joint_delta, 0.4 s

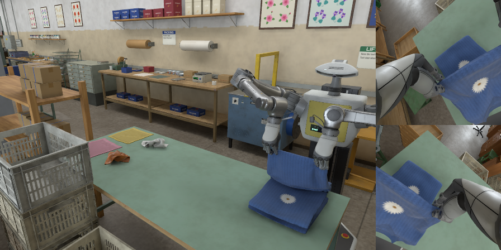R joints 109 57 -99 96 -76 71 -123, 568 -114 1043, -42 0 -91, 91 0 -42, 1, tips 16 35 135, 26 51 135, 5 54 137, -11 48 130. L joints 90 54 -70 118 90 -89 82, 570 96 1043, -42 0 -91, -91 1 42, 2, tips 16 -34 135, 26 -53 135, 2 -53 136, -11 -51 131. Torso joints 672. Base. Camera 1731 332 1600, -72 -61 -33, -65 76 -1

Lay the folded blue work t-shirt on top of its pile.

R468471490441494477465499t504535485i493484492m500489494r500499498 L478474480444465520464498t504465485i494518491m503510495r500499500 B500500500
